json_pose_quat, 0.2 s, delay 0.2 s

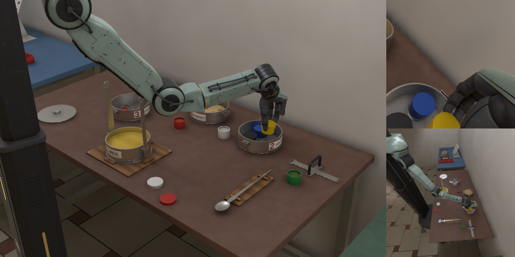R 760 -42 108, -2 0 -100, 87 50 -1, 49, tips 18 20 149, 31 88 150, 8 87 150, -13 52 68. Base. Camera -310 -1288 999, 45 75 -49, 85 -52 -2
{"arm": {"position": [0.760, -0.042, 0.108], "rotation": [0.007, -0.502, -0.865, 0.003], "gripper": 0.049, "thumb": [0.018, 0.020, 0.149], "index": [0.031, 0.088, 0.150], "middle": [0.008, 0.087, 0.150], "ring": [-0.013, 0.052, 0.068]}, "base": [0.000, 0.000, 0.000]}

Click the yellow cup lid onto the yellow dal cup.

{"arm": {"position": [0.764, -0.046, 0.106], "rotation": [0.003, -0.514, -0.858, 0.004], "gripper": 0.034, "thumb": [0.019, 0.030, 0.147], "index": [0.030, 0.082, 0.149], "middle": [0.008, 0.081, 0.149]}}
